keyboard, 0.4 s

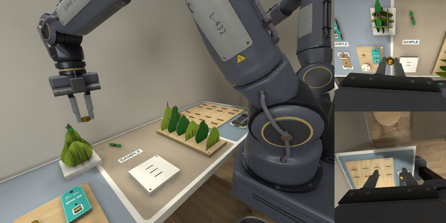R 471 136 936, 0 100 1, 67 0 -74, 67. L -254 136 414, -1 100 0, 80 0 60, 22. Base. Camera 343, -3 32 95, 100 8 0

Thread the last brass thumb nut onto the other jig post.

L> d95 w51 q17 x11
